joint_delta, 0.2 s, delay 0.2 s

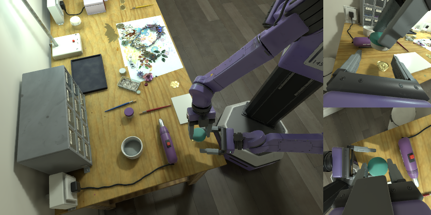R joints 134 -9 -28 113 -109 50 47, 506 -326 112, 33 24 -91, 59 -81 0, 56. L joints 46 -9 98 57 93 0 -48, 497 -303 52, 37 -90 -21, -92 -38 0, 84. Torso joints 714. Camera 823 -310 858, -41 -24 -88, -49 87 -1

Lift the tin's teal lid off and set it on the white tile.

R477503529506550474461490 L508501487500507490511500
